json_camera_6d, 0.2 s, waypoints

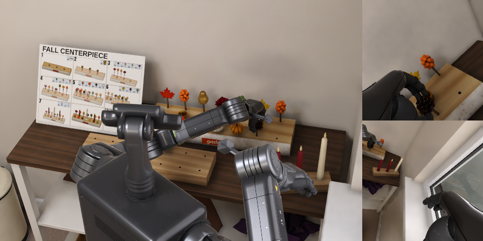R 219 178 1321, 6 77 64, 72 -47 51, 96, tips 15 -12 123, 21 106 124, 4 106 125, -13 107 122, -28 104 102. L 258 13 2068, 17 61 78, -43 75 -50, 31, tips 15 -24 124, 23 -70 125, 6 -69 125, -10 -43 56, -22 -41 51. Base. Camera 1446, -6 -77 -63
{"right": {"position": [0.219, 0.178, 1.321], "rotation": [-0.694, -0.428, 0.579, 0.718, -0.473, 0.510], "gripper": 0.096, "thumb": [0.015, -0.012, 0.123], "index": [0.021, 0.106, 0.124], "middle": [0.004, 0.106, 0.125], "ring": [-0.013, 0.107, 0.122], "little": [-0.028, 0.104, 0.102]}, "left": {"position": [0.258, 0.013, 2.068], "rotation": [0.887, 0.251, -0.387, -0.431, 0.753, -0.498], "gripper": 0.031, "thumb": [0.015, -0.024, 0.124], "index": [0.023, -0.070, 0.125], "middle": [0.006, -0.069, 0.125], "ring": [-0.010, -0.043, 0.056], "little": [-0.022, -0.041, 0.051]}, "base": [0.000, 0.000, 0.000]}

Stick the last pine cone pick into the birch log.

{"right": {"position": [0.219, 0.178, 1.321], "rotation": [-0.694, -0.427, 0.580, 0.718, -0.473, 0.510], "gripper": 0.096, "thumb": [0.015, -0.012, 0.123], "index": [0.021, 0.106, 0.124], "middle": [0.004, 0.106, 0.125], "ring": [-0.013, 0.107, 0.122], "little": [-0.028, 0.104, 0.102]}, "left": {"position": [0.259, 0.019, 2.072], "rotation": [0.887, 0.251, -0.387, -0.430, 0.753, -0.498], "gripper": 0.016, "thumb": [0.016, -0.036, 0.121], "index": [0.023, -0.063, 0.124], "middle": [0.006, -0.063, 0.123], "ring": [-0.010, -0.042, 0.056], "little": [-0.021, -0.041, 0.052]}, "base": [0.000, 0.000, 0.000]}
